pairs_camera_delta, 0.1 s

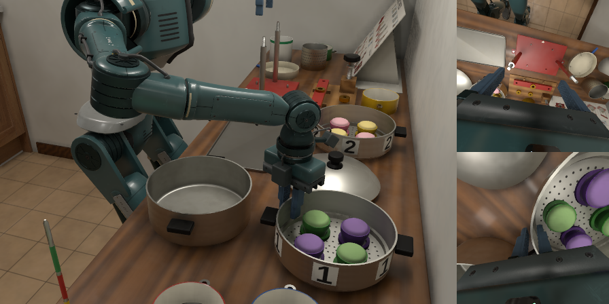R 120 112 846, -1 87 49, 69 36 -63, 18. L 109 -434 1289, 0 87 49, 32 -46 83, 110. Base. Camera 552, 0 -87 -49

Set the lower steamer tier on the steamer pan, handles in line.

R: position x=+0 y=+5 z=+4 rotation rx=+0.0 ry=+0.0 rz=-0.1 | L: position x=+0 y=+0 z=+0 | base forward=+0 left=+0 turn_left=+0.0
